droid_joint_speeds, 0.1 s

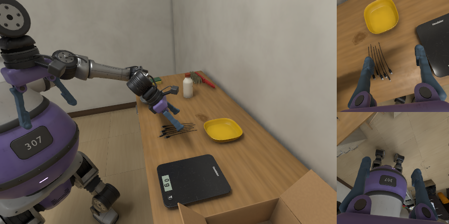R joints 116 8 -82 92 -64 100 -92, 376 24 327, 0 0 -100, 0 -100 0, 100. L joints 47 55 -43 116 34 -102 77, 524 378 127, 48 36 -80, 61 -79 1, 100. Torso joints 191. Camera 843 -128 551, -49 68 -54, 84 54 -7

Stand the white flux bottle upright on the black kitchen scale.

[-0.01, 0.01, -0.01, 0.01, -0.01, -0.01, 0.00, 0.00, -0.29, 0.73, 0.15, 0.30, 0.39, 0.22, 0.26, 0.00, 0.006]
